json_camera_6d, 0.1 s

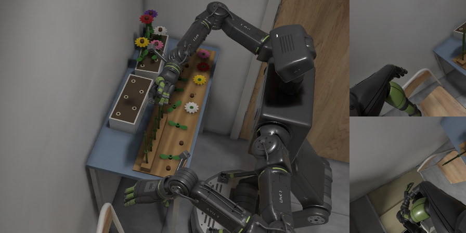R -61 -63 1337, -3 41 -91, -54 76 36, 10, tips 15 29 125, 15 64 125, 6 44 74, -10 40 66, -22 39 60. L -83 260 1283, -5 60 80, 97 23 -11, 96, tips 15 12 123, 21 -106 124, 4 -106 125, -13 -107 122, -28 -104 102. Base. Camera 2254, 5 -60 -80
{"right": {"position": [-0.061, -0.063, 1.337], "rotation": [-0.842, -0.501, -0.202, -0.539, 0.760, 0.363], "gripper": 0.010, "thumb": [0.015, 0.029, 0.125], "index": [0.015, 0.064, 0.125], "middle": [0.006, 0.044, 0.074], "ring": [-0.010, 0.040, 0.066], "little": [-0.022, 0.039, 0.060]}, "left": {"position": [-0.083, 0.260, 1.283], "rotation": [0.248, -0.766, 0.594, 0.968, 0.226, -0.112], "gripper": 0.096, "thumb": [0.015, 0.012, 0.123], "index": [0.021, -0.106, 0.124], "middle": [0.004, -0.106, 0.125], "ring": [-0.013, -0.107, 0.122], "little": [-0.028, -0.104, 0.102]}, "base": [0.000, 0.000, 0.000]}

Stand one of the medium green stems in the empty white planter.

{"right": {"position": [-0.090, -0.109, 1.333], "rotation": [-0.879, -0.373, 0.297, -0.316, 0.922, 0.223], "gripper": 0.010, "thumb": [0.015, 0.029, 0.125], "index": [0.015, 0.065, 0.125], "middle": [0.006, 0.044, 0.074], "ring": [-0.010, 0.040, 0.066], "little": [-0.021, 0.039, 0.060]}, "left": {"position": [-0.083, 0.260, 1.283], "rotation": [0.247, -0.766, 0.593, 0.968, 0.226, -0.112], "gripper": 0.096, "thumb": [0.015, 0.012, 0.123], "index": [0.021, -0.106, 0.124], "middle": [0.004, -0.106, 0.125], "ring": [-0.013, -0.107, 0.122], "little": [-0.028, -0.104, 0.102]}, "base": [0.000, 0.000, 0.000]}
